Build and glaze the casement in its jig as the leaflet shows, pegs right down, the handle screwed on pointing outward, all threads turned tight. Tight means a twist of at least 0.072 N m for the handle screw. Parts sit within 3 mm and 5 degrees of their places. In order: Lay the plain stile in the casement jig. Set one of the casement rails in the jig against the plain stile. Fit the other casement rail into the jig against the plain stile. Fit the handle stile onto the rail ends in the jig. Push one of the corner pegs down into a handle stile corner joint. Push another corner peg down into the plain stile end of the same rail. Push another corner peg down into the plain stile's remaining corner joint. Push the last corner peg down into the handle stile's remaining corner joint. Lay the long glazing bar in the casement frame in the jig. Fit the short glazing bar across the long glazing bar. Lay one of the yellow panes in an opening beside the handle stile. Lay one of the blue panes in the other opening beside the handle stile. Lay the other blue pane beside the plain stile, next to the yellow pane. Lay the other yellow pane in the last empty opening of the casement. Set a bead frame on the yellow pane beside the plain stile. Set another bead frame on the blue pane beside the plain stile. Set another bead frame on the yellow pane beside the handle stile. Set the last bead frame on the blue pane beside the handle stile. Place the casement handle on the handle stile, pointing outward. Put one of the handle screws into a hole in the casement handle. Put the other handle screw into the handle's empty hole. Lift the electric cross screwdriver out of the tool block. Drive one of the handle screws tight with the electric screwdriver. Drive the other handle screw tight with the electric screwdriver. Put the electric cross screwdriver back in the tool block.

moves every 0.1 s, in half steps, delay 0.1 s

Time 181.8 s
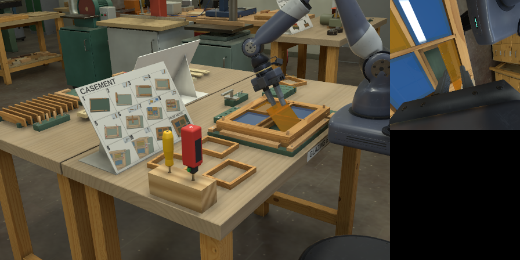C522 R568631622539588471570452447026e602516626

R485528513
R487530512501500502500
R489532512
R490532509
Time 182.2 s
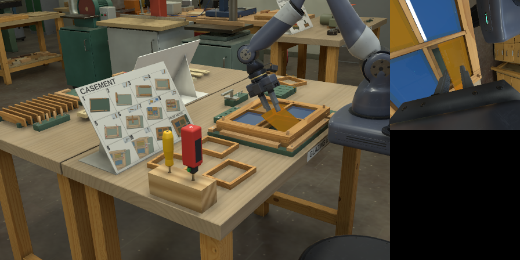C522 R564638624538588472570452447026e596521629

R492524509
R494512508
R494504508
R492500507
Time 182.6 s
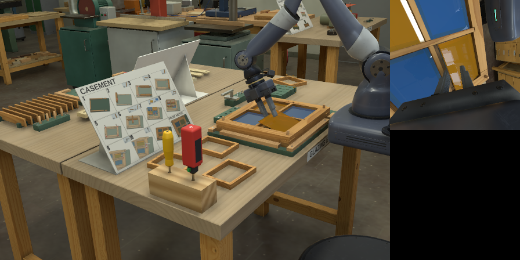C522 R562642626538588472570452447026e592524630

R492498507
R493498506
hold
R501498502
